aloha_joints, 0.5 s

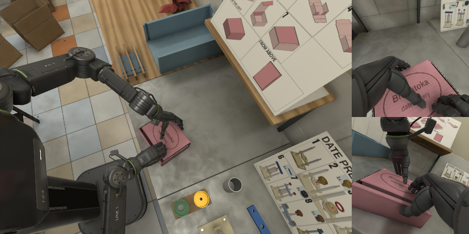R joints 18 26 -64 121 -23 -63 76, 435 22 882, 38 33 -86, 91 6 42, 48, tips 12 8 104, 17 68 105, 4 68 106, -10 69 102, -23 71 92. L joints 52 40 -72 105 42 -59 90, 521 63 887, -11 -53 -84, -95 -19 24, 81, tips 12 10 103, 18 -89 104, 4 -90 105, -10 -90 102, -23 -88 86. Torso joints 759. Base. Camera 464 -192 1641, 12 38 -92, 94 -34 -2
[0.911, 0.705, -1.261, 1.831, 0.738, -1.022, 1.573, 1.00, 0.012, 0.010, 0.103, 0.018, -0.089, 0.104, 0.004, -0.090, 0.105, -0.010, -0.090, 0.102, -0.023, -0.088, 0.086, 0.319, 0.460, -1.116, 2.104, -0.400, -1.095, 1.327, 0.59, 0.012, 0.008, 0.104, 0.017, 0.068, 0.105, 0.004, 0.068, 0.106, -0.010, 0.069, 0.102, -0.023, 0.071, 0.092, 0.759, 0.000, 0.000, 0.000]

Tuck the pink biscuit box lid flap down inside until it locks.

[0.973, 0.680, -1.281, 1.750, 0.926, -1.061, 1.399, 1.00, 0.012, 0.010, 0.103, 0.018, -0.089, 0.104, 0.004, -0.090, 0.105, -0.010, -0.090, 0.102, -0.024, -0.089, 0.085, 0.319, 0.459, -1.115, 2.102, -0.401, -1.094, 1.327, 0.55, 0.013, 0.011, 0.105, 0.017, 0.069, 0.105, 0.004, 0.068, 0.105, -0.010, 0.069, 0.102, -0.023, 0.071, 0.091, 0.759, 0.000, 0.000, 0.000]
